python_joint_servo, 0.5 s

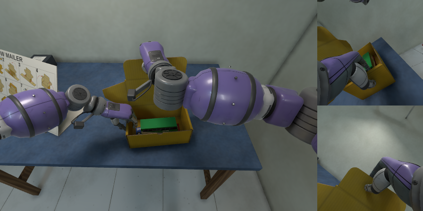R joints 87 26 -83 110 -10 -69 83, 585 42 306, 69 17 -71, 69 17 71, 7, tips 15 30 125, 16 60 126, 7 44 74, -10 40 66. L joints 76 46 -81 80 119 -45 -75, 487 114 77, 4 -21 -98, -12 97 -21, 13, tips 15 -27 124, 16 -65 125, 6 -44 70, -10 -41 66. Torso joints 481. Base. Head 0 48. Camera 138 -1 590, 67 0 -74, 0 -100 0
right.servo_j([1.518, 0.459, -1.455, 1.921, -0.176, -1.197, 1.452])
right.gripper.move(0.007)
right.move_thumb(0.015, 0.030, 0.125)
right.move_index(0.016, 0.060, 0.126)
right.move_middle(0.007, 0.044, 0.074)
right.move_ring(-0.010, 0.040, 0.066)
left.servo_j([1.328, 0.798, -1.405, 1.403, 2.085, -0.789, -1.310])
left.gripper.move(0.013)
left.move_thumb(0.015, -0.027, 0.124)
left.move_index(0.016, -0.065, 0.125)
left.move_middle(0.006, -0.044, 0.070)
left.move_ring(-0.010, -0.041, 0.066)
torso.move(0.481)
base.move(0.000, 0.000, 0.000)
head.move(0.001, 0.836)

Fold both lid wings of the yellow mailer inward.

right.servo_j([1.520, 0.457, -1.454, 1.916, -0.174, -1.194, 1.450])
right.gripper.move(0.000)
right.move_thumb(0.018, 0.057, 0.114)
right.move_index(0.021, 0.031, 0.114)
right.move_middle(0.007, 0.044, 0.071)
right.move_ring(-0.010, 0.040, 0.063)
left.servo_j([1.316, 0.789, -1.404, 1.377, 2.093, -0.796, -1.327])
left.gripper.move(0.009)
left.move_index(0.016, -0.057, 0.125)
left.move_middle(0.007, -0.044, 0.075)
